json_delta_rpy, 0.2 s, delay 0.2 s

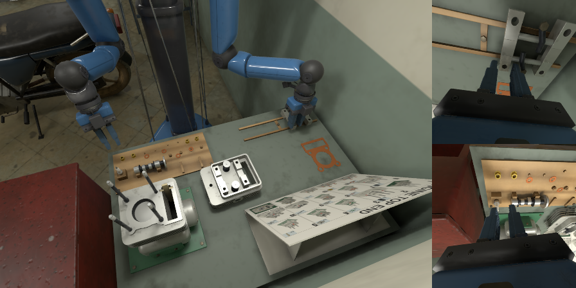R 367 -197 119, 39 16 -91, -38 92 0, 21. L 315 465 34, 14 3 -99, -17 99 0, 27. Base. Camera 803 72 714, -54 9 -84, 15 99 1

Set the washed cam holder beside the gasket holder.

{"left": {"position": {"x": -8.5, "y": 6.1, "z": 11.0}, "rotation": {"roll": -0.3, "pitch": -0.2, "yaw": 0.0}, "grip": 0.71}}
